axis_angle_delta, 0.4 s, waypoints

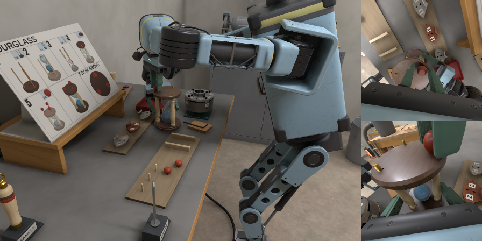R 457 105 71, -51 72 -48, 82 57 -1, 88. L 484 127 174, 1 0 -100, 71 -70 0, 34. Base. Camera 198 1089 559, 17 -87 -47, -98 -20 1

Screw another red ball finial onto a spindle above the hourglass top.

right position: 0.0 -0.1 0.0; rotation: 0.64 -0.07 0.76 0.6; gripper: 8.1
left position: -0.9 1.5 3.2; rotation: -0.64 -0.28 0.71 0.6
base: 0.0 0.0 0.0
